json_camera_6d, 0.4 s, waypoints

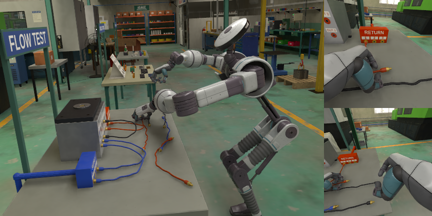R -30 -189 2322, -14 96 -26, -94 -5 33, 10, tips 24 37 133, 26 80 135, 9 54 93. L -142 83 2112, -8 65 76, 97 -11 20, 10, tips 24 -37 133, 26 -80 135, 9 -55 93. Base. Camera 667, -5 -96 -28
{"right": {"position": [-0.030, -0.189, 2.322], "rotation": [-0.304, -0.290, -0.908, -0.943, -0.047, 0.330], "gripper": 0.010, "thumb": [0.024, 0.037, 0.133], "index": [0.026, 0.080, 0.135], "middle": [0.009, 0.054, 0.093]}, "left": {"position": [-0.142, 0.083, 2.112], "rotation": [-0.213, -0.754, 0.621, 0.974, -0.113, 0.197], "gripper": 0.010, "thumb": [0.024, -0.037, 0.133], "index": [0.026, -0.080, 0.135], "middle": [0.009, -0.055, 0.093]}, "base": [0.000, 0.000, 0.000]}

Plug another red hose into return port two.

{"right": {"position": [-0.030, -0.189, 2.322], "rotation": [-0.304, -0.290, -0.908, -0.943, -0.047, 0.330], "gripper": 0.010, "thumb": [0.024, 0.037, 0.133], "index": [0.026, 0.079, 0.135], "middle": [0.009, 0.055, 0.094]}, "left": {"position": [-0.142, 0.084, 2.112], "rotation": [-0.213, -0.754, 0.621, 0.974, -0.113, 0.197], "gripper": 0.006, "thumb": [0.024, -0.040, 0.133], "index": [0.026, -0.076, 0.135], "middle": [0.009, -0.055, 0.093]}, "base": [0.000, 0.000, 0.000]}
